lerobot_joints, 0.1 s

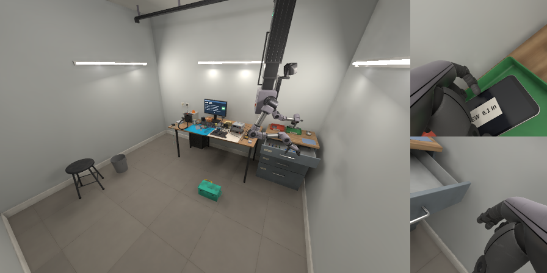R joints -28 12 125 15 -55 2, 340 -280 894, 6 10 -99, 99 10 7, 96, tips 15 -12 123, 26 105 124, 5 106 125, -16 106 122, -40 102 103. L joints 30 15 51 -22 -67 72, 575 518 890, 1 0 -100, -31 -95 0, 39, tips 13 -9 116, 24 -82 115, 5 -45 63, -12 -43 56, -28 -40 51. Torso joints 567. Base. Camera -231 -1689 1731, -24 85 -47, 96 27 0
{"right_j1.pos": -27.9, "right_j2.pos": 12.3, "right_j3.pos": 125.1, "right_j4.pos": 15.2, "right_j5.pos": -55.2, "right_j6.pos": 1.8, "right_grip.pos": 100, "right_thumb_x.pos": 15.0, "right_thumb_y.pos": -12.0, "right_thumb_z.pos": 123.1, "right_index_x.pos": 25.9, "right_index_y.pos": 105.4, "right_index_z.pos": 124.4, "right_middle_x.pos": 5.0, "right_middle_y.pos": 106.3, "right_middle_z.pos": 125.3, "right_ring_x.pos": -16.1, "right_ring_y.pos": 106.2, "right_ring_z.pos": 121.7, "right_little_x.pos": -39.7, "right_little_y.pos": 102.0, "right_little_z.pos": 103.2, "left_j1.pos": 30.4, "left_j2.pos": 15.4, "left_j3.pos": 50.9, "left_j4.pos": -22.0, "left_j5.pos": -67.3, "left_j6.pos": 72.2, "left_grip.pos": 41, "left_thumb_x.pos": 12.9, "left_thumb_y.pos": -9.1, "left_thumb_z.pos": 116.5, "left_index_x.pos": 23.9, "left_index_y.pos": -81.6, "left_index_z.pos": 114.9, "left_middle_x.pos": 5.0, "left_middle_y.pos": -44.7, "left_middle_z.pos": 63.1, "left_ring_x.pos": -11.8, "left_ring_y.pos": -42.9, "left_ring_z.pos": 55.6, "left_little_x.pos": -27.7, "left_little_y.pos": -39.9, "left_little_z.pos": 50.8, "t1.pos": 566.7, "forward.pos": 0.0, "left.pos": 0.0, "turn_left.pos": 0.0}

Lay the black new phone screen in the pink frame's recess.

{"right_j1.pos": -28.1, "right_j2.pos": 12.3, "right_j3.pos": 125.1, "right_j4.pos": 15.1, "right_j5.pos": -55.1, "right_j6.pos": 1.9, "right_grip.pos": 100, "right_thumb_x.pos": 15.0, "right_thumb_y.pos": -12.0, "right_thumb_z.pos": 123.1, "right_index_x.pos": 25.9, "right_index_y.pos": 105.4, "right_index_z.pos": 124.4, "right_middle_x.pos": 5.0, "right_middle_y.pos": 106.3, "right_middle_z.pos": 125.3, "right_ring_x.pos": -16.1, "right_ring_y.pos": 106.2, "right_ring_z.pos": 121.8, "right_little_x.pos": -39.7, "right_little_y.pos": 102.0, "right_little_z.pos": 103.2, "left_j1.pos": 23.2, "left_j2.pos": 16.9, "left_j3.pos": 70.7, "left_j4.pos": -17.3, "left_j5.pos": -77.3, "left_j6.pos": 63.8, "left_grip.pos": 25, "left_thumb_x.pos": 15.5, "left_thumb_y.pos": -21.9, "left_thumb_z.pos": 115.2, "left_index_x.pos": 23.0, "left_index_y.pos": -70.4, "left_index_z.pos": 112.1, "left_middle_x.pos": 5.0, "left_middle_y.pos": -44.7, "left_middle_z.pos": 63.0, "left_ring_x.pos": -11.6, "left_ring_y.pos": -42.4, "left_ring_z.pos": 55.9, "left_little_x.pos": -27.4, "left_little_y.pos": -39.7, "left_little_z.pos": 50.7, "t1.pos": 566.7, "forward.pos": -0.2, "left.pos": 0.0, "turn_left.pos": 0.0}
